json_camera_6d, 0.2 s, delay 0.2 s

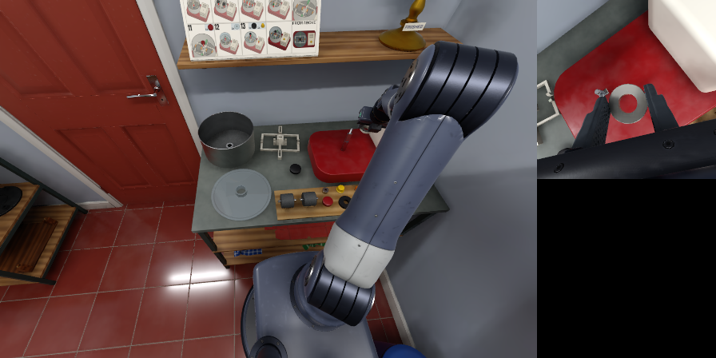R 375 -199 780, 14 5 99, 97 21 -14, 42. Base. Camera 773, 0 -57 -82
{"arm": {"position": [0.375, -0.199, 0.780], "rotation": [0.215, -0.976, 0.019, 0.967, 0.210, -0.143], "gripper": 0.042}, "base": [0.000, 0.000, 0.000]}

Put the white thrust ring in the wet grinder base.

{"arm": {"position": [0.347, -0.225, 0.806], "rotation": [0.195, -0.981, 0.020, 0.973, 0.191, -0.129], "gripper": 0.031}, "base": [0.000, 0.000, 0.000]}
